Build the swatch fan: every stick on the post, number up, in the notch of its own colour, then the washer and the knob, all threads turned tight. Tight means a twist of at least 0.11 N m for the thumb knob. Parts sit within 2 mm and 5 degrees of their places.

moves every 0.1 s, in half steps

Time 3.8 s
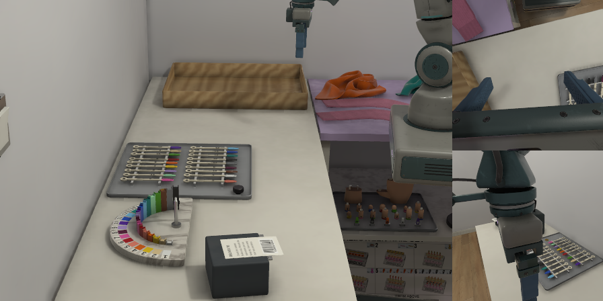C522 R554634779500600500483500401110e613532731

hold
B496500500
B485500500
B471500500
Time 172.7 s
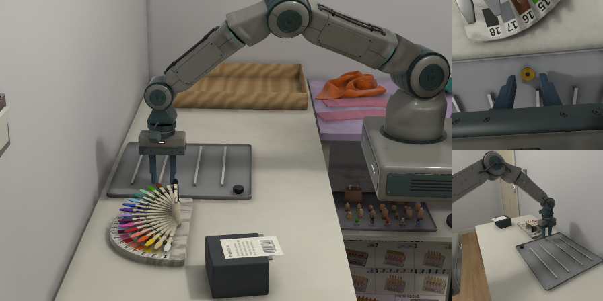C522 R462692678500600500400500503035e534583673

R501532503
R501528503
R502518501
R500508500
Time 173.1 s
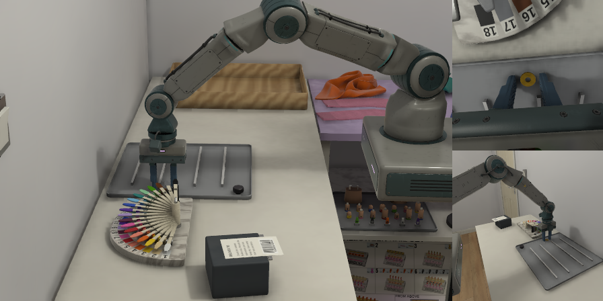C522 R462698679500600500400500503035e532586673

hold
R500500500
R500500500500500500465
hold
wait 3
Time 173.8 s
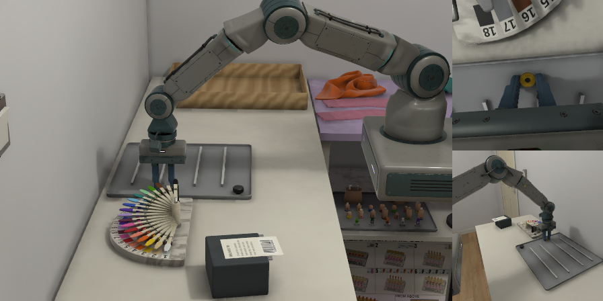C522 R462698678500600500400500503023e532586673

hold
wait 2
R500494500
R501482498
R504454491
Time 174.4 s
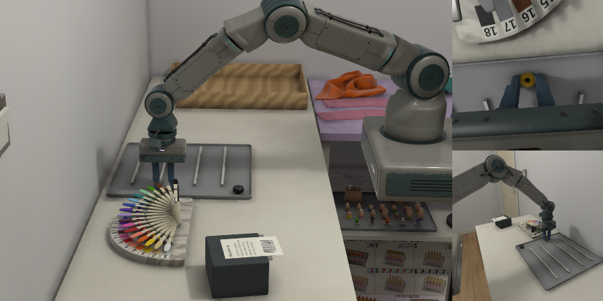C522 R462696678500600500400500503023e533585673

R505430478500498500500
R511414446
R520410415500496500500
R525416391501494498500
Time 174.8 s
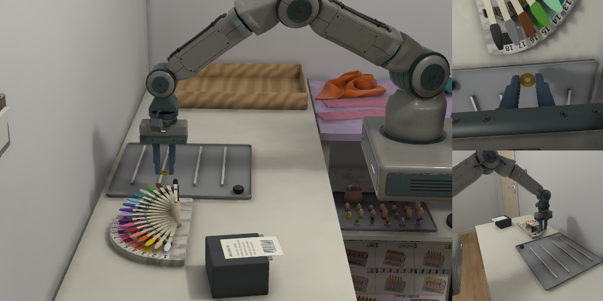C522 R464679667499600500400499501023e540575667

R529432382501492498500
R528460379500492500500
R527482381500494500500
R524494389500494500500
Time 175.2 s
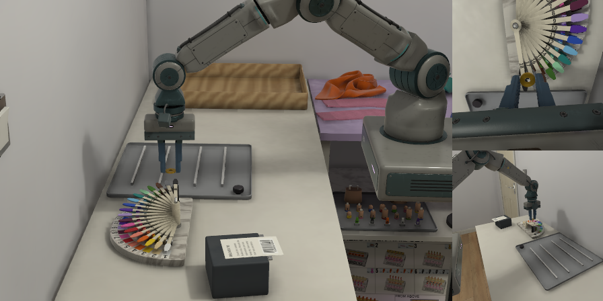C522 R470669641500600500400500496023e547571656

R522500403500494500500
R516500433
R508500464
R501500487
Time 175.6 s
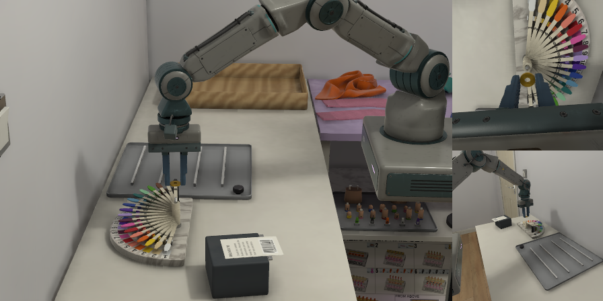C522 R473669626500600501400500493023e550573649

R501500498
hold
hold
R500514500
R500526500
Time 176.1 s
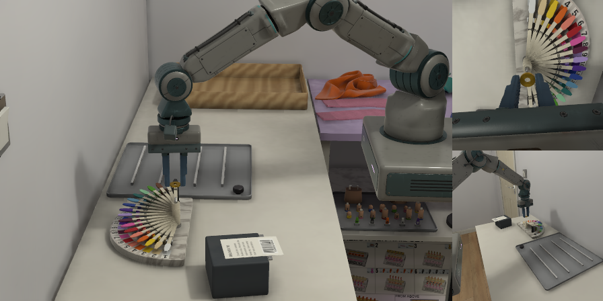C522 R473670626500600500400500493023e550574649

R500534500
R500532500
R502528501
R499522502
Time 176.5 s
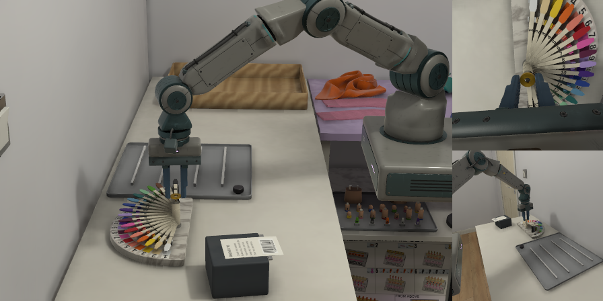C522 R473677626500600501400500493023e548577648

R499516502
R500512500
hold
R500502500
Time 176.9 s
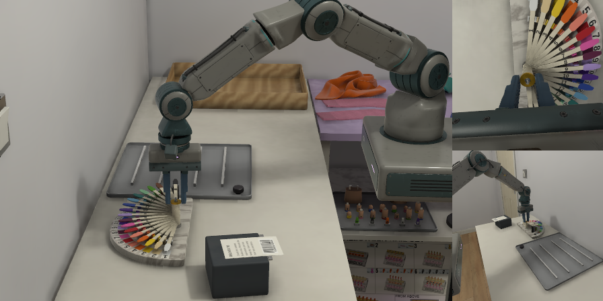C522 R473680626500600500400500493023e547578647

hold
hold
R500500500500500500512
hold
hold
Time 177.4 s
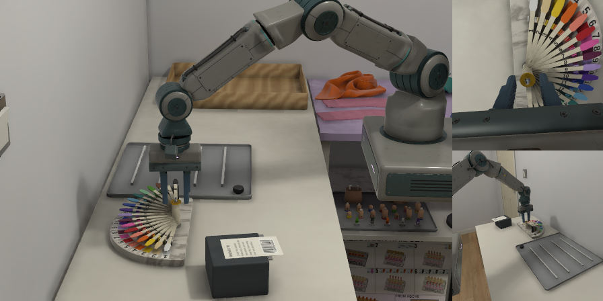C522 R473680626500600500400500493035e547578647

hold
R499494502
R499484502
R502472505500496500500
R509462510500490500500
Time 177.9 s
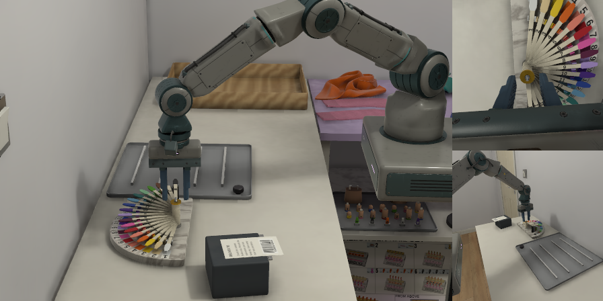C522 R473676626500600500400500492035e548576648

R521466528500476500500
R537482556500456500500e520446530
R552496579501438498500
R561506588501428498500
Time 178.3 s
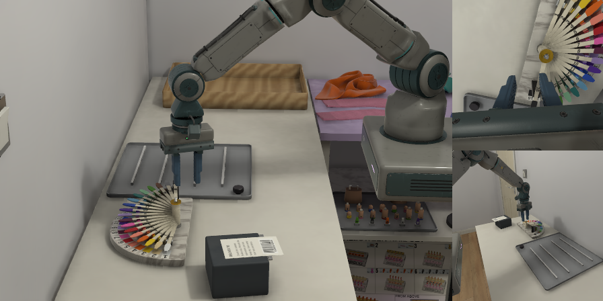C522 R481672637500600500407500462035e552565655

R564518593501422498500
R563532595501422498500
R563542595501422498500
R563546595500422500500
